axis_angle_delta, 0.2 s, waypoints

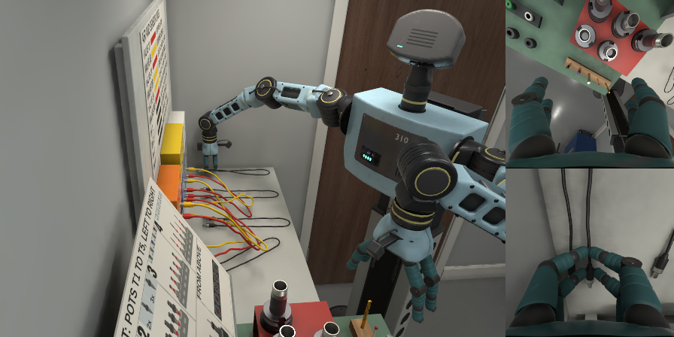R 216 -730 832, -3 2 -100, 51 86 0, 0, tips 19 -8 129, 19 6 128, -19 12 130, -19 -12 130. L 471 269 1175, 0 0 -100, 0 -100 0, 112, tips 19 66 131, 19 -66 131, -19 -66 131, -19 66 131. Base. Camera 952 484 1646, -54 -68 -49, -80 60 5

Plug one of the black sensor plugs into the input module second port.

right position: 0.0 0.1 0.0; thumb: 0.0 0.8 -0.4; index: 0.0 -1.2 -0.6; middle: 0.0 -1.8 -0.8; ring: 0.0 1.7 -0.8
left position: 0.0 0.0 0.0
base: 0.0 0.0 0.0
